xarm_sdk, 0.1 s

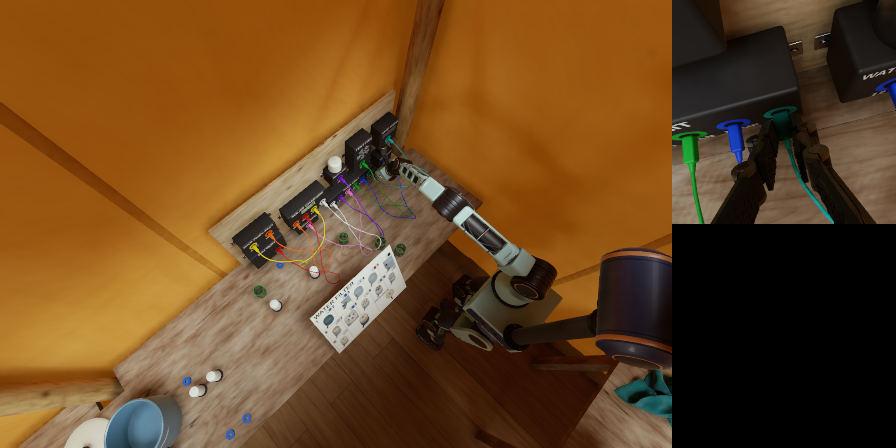R 810 -88 73, 54 -1 -84, 0 -100 1, 16. Base. Camera 265 626 1453, 31 -26 -91, -68 -73 -3
arm.set_servo_cartesian([810.4, -87.6, 72.6, 179.4, -32.6, 0.1])
arm.set_gripper_position(97)
base.move(0.0, 0.0, 0.0)

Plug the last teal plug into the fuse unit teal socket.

arm.set_servo_cartesian([818.2, -87.9, 72.7, 179.5, -33.9, 0.2])
arm.set_gripper_position(0)
